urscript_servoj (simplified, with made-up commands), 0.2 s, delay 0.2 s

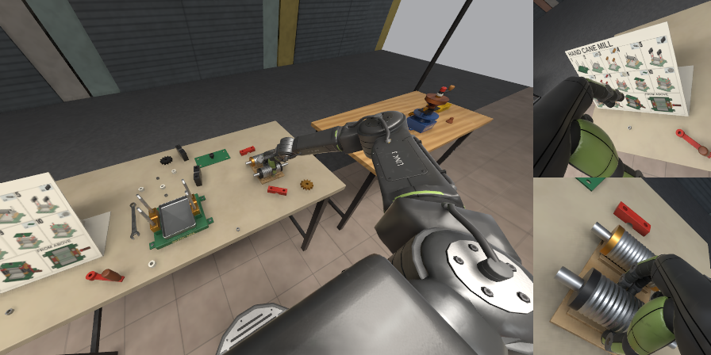R joints 87 46 -122 74 -119 28 -124, 609 -330 832, 0 -1 -100, 100 -1 0, 46, tips 15 16 124, 24 78 125, 6 77 126, -10 40 66, -22 39 60. L joints 114 71 -86 125 -107 104 -99, 413 336 1153, 0 0 -100, -83 -56 -1, 96, tips 15 10 123, 24 -103 125, 6 -104 125, -10 -40 66, -21 -40 59. Torso joints 449. Base. Head -28 47. Camera 94 -37 1418, 60 -32 -73, -47 -88 0
right: servoj([1.5216, 0.8021, -2.1269, 1.2997, -2.0796, 0.4882, -2.1652])
right: rq_move(132)
right: set_thumb([0.015, 0.016, 0.124])
right: set_index([0.024, 0.078, 0.125])
right: set_middle([0.006, 0.077, 0.126])
right: set_ring([-0.010, 0.040, 0.066])
right: set_little([-0.022, 0.039, 0.060])
left: servoj([1.9835, 1.2463, -1.5008, 2.1883, -1.8618, 1.8190, -1.7294])
left: rq_move(0)
left: set_thumb([0.015, 0.010, 0.123])
left: set_index([0.024, -0.103, 0.125])
left: set_middle([0.006, -0.104, 0.125])
left: set_ring([-0.010, -0.040, 0.066])
left: set_little([-0.021, -0.040, 0.059])
set_torso([0.449])
set_base([0.000, 0.000, 0.0000])
set_head([-0.4879, 0.8204])

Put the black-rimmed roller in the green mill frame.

right: servoj([1.5221, 0.8036, -2.1268, 1.3030, -2.0826, 0.4893, -2.1627])
right: rq_move(186)
right: set_thumb([0.019, 0.058, 0.110])
right: set_index([0.022, 0.055, 0.120])
right: set_middle([0.005, 0.055, 0.118])
right: set_ring([-0.010, 0.040, 0.063])
right: set_little([-0.020, 0.039, 0.056])
left: servoj([1.9835, 1.2467, -1.5006, 2.1895, -1.8617, 1.8192, -1.7285])
left: set_index([0.023, -0.104, 0.124])
left: set_middle([0.006, -0.105, 0.125])
left: set_ring([-0.010, -0.040, 0.065])
set_base([0.000, 0.000, -0.0003])
